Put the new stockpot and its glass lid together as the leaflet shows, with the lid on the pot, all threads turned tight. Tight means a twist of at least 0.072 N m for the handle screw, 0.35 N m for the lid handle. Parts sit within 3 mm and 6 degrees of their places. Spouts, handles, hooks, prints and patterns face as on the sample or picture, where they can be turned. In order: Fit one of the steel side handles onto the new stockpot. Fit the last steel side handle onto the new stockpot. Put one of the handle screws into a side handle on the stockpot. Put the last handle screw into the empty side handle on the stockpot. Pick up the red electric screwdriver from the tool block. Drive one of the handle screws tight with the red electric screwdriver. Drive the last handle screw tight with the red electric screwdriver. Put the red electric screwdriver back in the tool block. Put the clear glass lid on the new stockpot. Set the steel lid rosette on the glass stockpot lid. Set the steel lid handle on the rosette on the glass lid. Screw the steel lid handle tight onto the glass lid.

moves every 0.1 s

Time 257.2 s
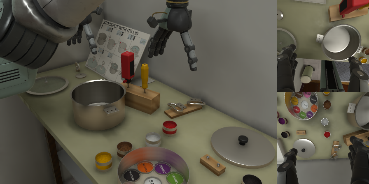C528 R525569434500600501435499576126t500425645i523574647m500574647r477574647e515483361 L447579492500600499565500424126t500576645i523426647m500426647r477426647e387485531

R499499499 L499499500
R499497499 L499497500
R499491500e501492502 L499491499e501492500
R498483500e501483503 L498484499e502484500
R498477500e500478503 L498477499e501479500
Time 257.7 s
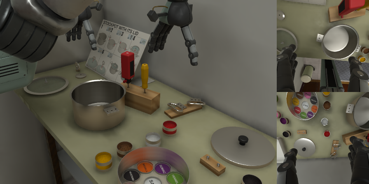C528 R525563434499600501435499576126t500425645i523574647m500574647r477574647e514479361 L447574492500600499565500424126t500576645i523426647m500426647r477426647e387481531

R498473499e499477502 L498473499e499478499
R499475499e499478502 L499475500e500479499
R499477500e500479502 L499478500e501480500
R499480500e501481503 L499481500e502481500
R499481500e501481502 L499481499e502481500
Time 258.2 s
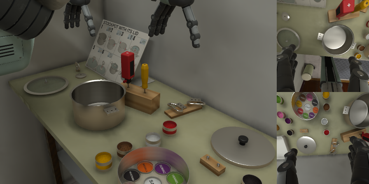C528 R525551434500600501435499576126t500425645i523574647m500574647r477574647e514468361 L447562492499600499565500424126t500576645i523426647m500426647r477426647e386469531

R499480499e501480502 L499480499e502481500
R498480499e501480502 L499480499e502481501
R498484499e502482502 L499484499e503482501
R498490500e503488503 L499490500e503488501
L498497500
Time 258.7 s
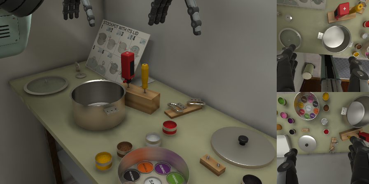C528 R524544434499600501435499576126t500425645i523574647m500574647r477574647e515458361 L447554492500600499565500424126t500576645i523426647m500426647r477426647e387460531

hold
hold
R499498499
hold
Ri500503499r500503499
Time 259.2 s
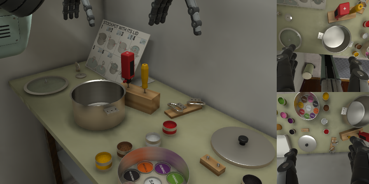C528 R525544434499600501435499576126t500425645i523574647m500574647r477574647e515458361 L446554492500600499565500424126t500576645i523426647m500426647r477426647e387460531

Ri500511495r500511495
Ri500517491r500517491
Ri500519489r500519489
Ri500517489r500517489
Ri500512491r500512491
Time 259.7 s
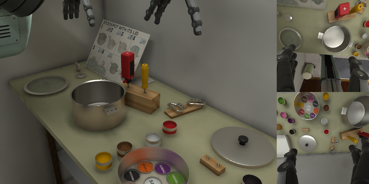C528 R525544434499600501435499576126t500424645i523596635m500574647r477596635e515458361 L447554492500600499565500424126t500576645i523426647m500426647r477426647e387460531

Ri500509493r500509493
hold
hold
Rt500504500m500496500
R499497500t500507500m500493500
Rt500510500m500490500
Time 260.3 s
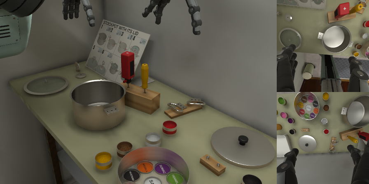C528 R525543434499600501435499576124t500428645i523603629m500570647r477603629e515458361 L447554492500600499565500424126t500576645i523426647m500426647r477426647e387460531

Rt500511500m500490500
R498499499t500510500m500490500
Rt500508500m500489500
Rt500506499m500489499
Rt500506499m500489499
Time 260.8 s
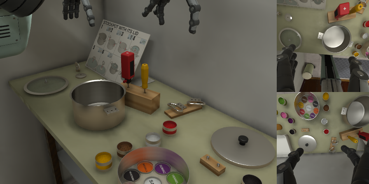C528 R525543434499600501435499576093t500442645i523603629m500552647r477603629e514458361 L447554492500600499565500424126t500576645i523426647m500426647r477426647e387460531

Rt500506499m500489498
R498499499t500507500m500489495
R497498499t500508500m500489490
Rt500509500m500489487
Rt500509496m500496493
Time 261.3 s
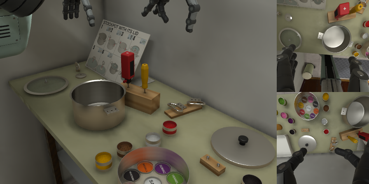C528 R524543434500600501435499576065t500451645i523603629m500534635r477603629e514458361 L447554492500600499565500424126t500576645i523426647m500426647r477426647e387460531

Rt500509493m500497494
Rt500509490
Rt500508490
R500499498
R502498496500501499500t500503495
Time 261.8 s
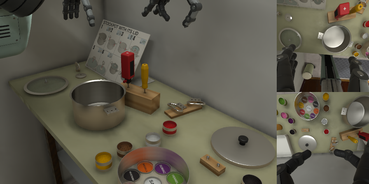C528 R525543433500600500435499576050t500464633i523603629m500532631r477603629e514458361 L447554492500600499565500424126t500576645i523426647m500426647r477426647e387460531

R504497494501503499500t500502496
R507497492501504499500t500501501m500497499e498498494
R509496489501504499500t500504502i500497502m500491497r500497502e496497492
R511495486501505499500t500500501i500499500m500501500r500499500e496498489
R512494483501506499500t500500498i500501499m500503501r500501499e496499486
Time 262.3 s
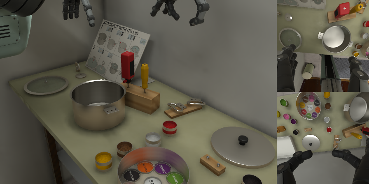C528 R529541429501600502440499580043t500467632i523600631m500528630r477600631e513457355 L446554492500600499565500424126t500576645i523426647m500426647r477426647e387460531

R514494481502507498500i500502498r500502498e495499484
R515495479502508498500e494500482
R515495477502509499500e494500481
R515494475503510499500e493501479
R515495473503510499500e492503477
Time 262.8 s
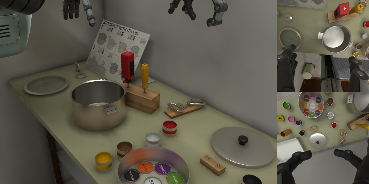C528 R538539417504600507454496589049t500466630i523602629m500532631r477602629e509457344 L447554492500600499565500424126t500576645i523426647m500426647r477426647e387460531

R515498471504511500500e492505476
R514499470504511501500e492507474
R512501470505511501500e492509474
R510504471505511501500e491512474
R508506472505511502500e492514474
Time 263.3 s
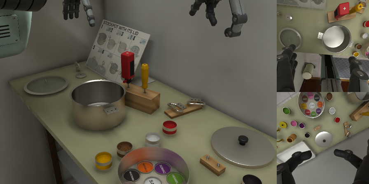C528 R546540400503599516475486596049t500466630i523602629m500532631r477602629e504463328 L447554492500600499565500424126t500576645i523426647m500426647r477426647e387460531

R506509473506511503500e492517474
R504512476507510504500e493520475
R501515479507509505500e494523477
R499518482507509505500e496526479
R497521488507508506500e498527482
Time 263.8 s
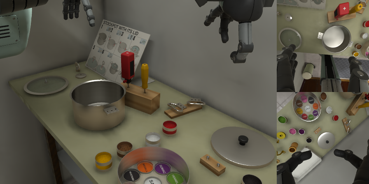C528 R548548390498596529494471595049t500466630i523602629m500532631r477602629e500475314 L447554492500600499565500424126t500576645i523426647m500426647r477426647e387460531

R495523493508506507500e500530485
R493525499508505507500
R491525505507504507500e503532490
R489526510507503507500e506534495
R488525516507501507500e508534498
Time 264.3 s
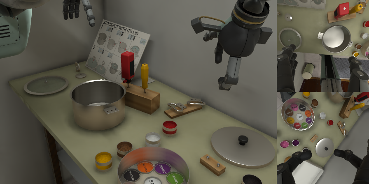C528 R544562393488589543506457590049t500466630i523602629m500532631r477602629e501492307 L447554492500600499565500424126t500576645i523426647m500426647r477426647e387460531

R487525521507500507500e511537503
R486523525506498507500e514535508
R485521530505497507500e516532512
R484520533505496506500e517530516
R484517534504495505500e518529519
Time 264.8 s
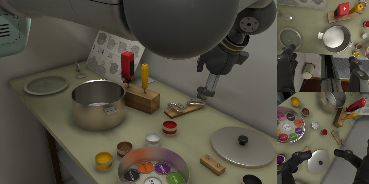C528 R537574408474582551507449586049t500466630i523602629m500532631r477602629e508510312 L447554492500600499565500424126t500576645i523426647m500426647r477426647e387459531

R482514535503494504500e519523522
R482511536501493503500e519514525
R482509534500492502500e521508528
R482507534500491501500e520507530
R483506533499491500500e520503532
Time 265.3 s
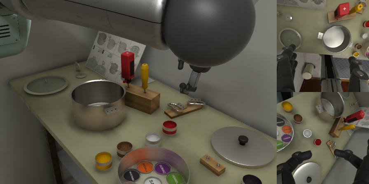C528 R528580427463580547497448585049t500466630i523602629m500532631r477602629e518517325 L447554492500600499565500424126t500576645i523426647m500426647r477426647e387460531

R484505529497491499500e519498533
R487503526497491497500e517494532
R489502522496492496500e515490531
R491501518495492495500e514486531
R493500516495492494500e513482530
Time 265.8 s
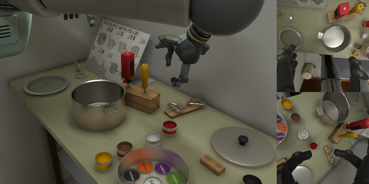C528 R523582438462585536481455587049t500466630i523602629m500532631r477602629e526513342 L447554492499600499565500424126t500576645i523426647m500426647r477426647e387460531

R496499513494493494500e510482530
R499499509494494493500e508480526
R502498507494495492500e505478526
R505496504494495492500e504477523
R507496502494496492500e502477522
